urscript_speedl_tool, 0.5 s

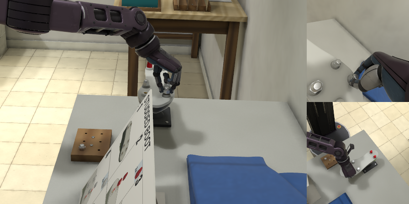R 56 529 1202, 0 100 0, 100 0 1, 4, tips 14 28 105, 13 51 106, 6 37 59, -8 34 53, -18 33 48. Base. Camera 1499, 2 43 90, 100 -4 0

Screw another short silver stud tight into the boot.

speedl(in_tool([0.000, 0.000, 0.000, 0.00, 0.00, 0.00]), a=5)
rq_move(241)
set_thumb([-0.027, 0.005, 0.000])
set_index([0.025, -0.004, 0.000])
set_middle([0.000, 0.000, 0.000])
set_ring([0.000, 0.000, 0.000])
set_little([0.000, 0.000, 0.000])
set_base([0.000, 0.000, 0.000])
